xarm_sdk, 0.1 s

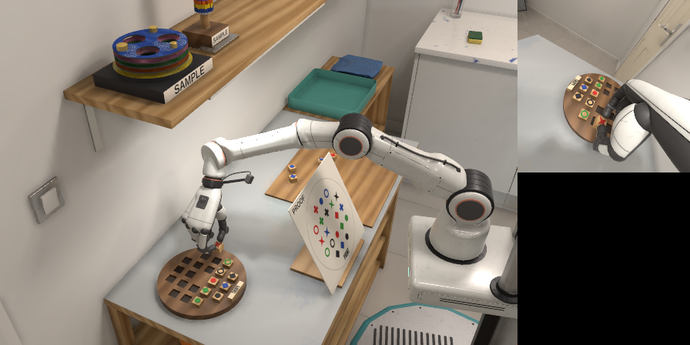R 766 91 829, -14 -3 -99, 31 95 -7, 9, tips 24 43 155, 25 85 157, 9 63 97, -14 58 87, -30 57 78. Base. Camera 368 1174 1971, 18 -78 -60, -98 -22 -2
arm.set_servo_cartesian([765.9, 91.4, 828.8, -175.8, -7.0, 161.3])
arm.set_gripper_position(55)
arm.move_thumb(24.2, 43.4, 154.5)
arm.move_index(25.2, 84.7, 156.7)
arm.move_middle(8.7, 62.5, 97.1)
arm.move_ring(-13.7, 58.3, 86.8)
arm.move_little(-30.3, 57.3, 78.3)
base.move(0.0, 0.0, 0.0)

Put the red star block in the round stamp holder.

arm.set_servo_cartesian([768.5, 106.2, 820.7, -176.3, -6.9, 162.3])
arm.set_gripper_position(0)
arm.move_thumb(24.4, 46.4, 153.4)
arm.move_index(25.4, 81.9, 155.5)
arm.move_middle(8.7, 62.6, 97.1)
arm.move_ring(-13.8, 58.5, 86.8)
arm.move_little(-29.9, 57.3, 78.1)
base.move(0.0, 0.1, 0.0)
